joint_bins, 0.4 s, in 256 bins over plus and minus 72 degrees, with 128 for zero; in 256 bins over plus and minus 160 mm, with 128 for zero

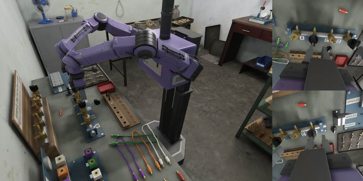R joints 120 27 56 79 -31 -93 69, 578 -154 1000, 0 0 -100, -1 -100 0, 30. L joints 128 -3 40 67 -7 -82 60, 566 11 1001, 0 -1 -100, -7 -100 1, 30. Torso joints 726. Base. Camera 634 739 1548, -37 -70 -61, -88 48 -1

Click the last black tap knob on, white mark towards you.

127 147 121 143 113 138 125 81 125 119 134 139 117 144 121 81 128 128 128 128
